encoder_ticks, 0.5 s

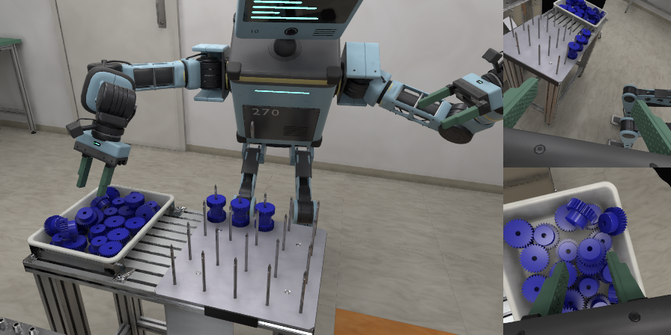R joints 133 58 -89 92 -112 89 47, 639 -428 132, 29 -28 -91, -25 -94 21, 45. L joints 88 61 -6 94 -53 102 -40, 491 356 307, 6 -87 -50, -99 -12 8, 110. Torso joints 185. Base. Camera 1338 -5 555, -89 -7 -44, -9 100 3
3559,2707,1039,3098,775,3056,2579,45,3049,2742,1983,3112,1445,3213,1589,110,185,0,0,2048

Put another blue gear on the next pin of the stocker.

3548,2705,1036,3076,762,3046,2571,45,3050,2742,1982,3112,1444,3213,1590,110,185,0,0,2048
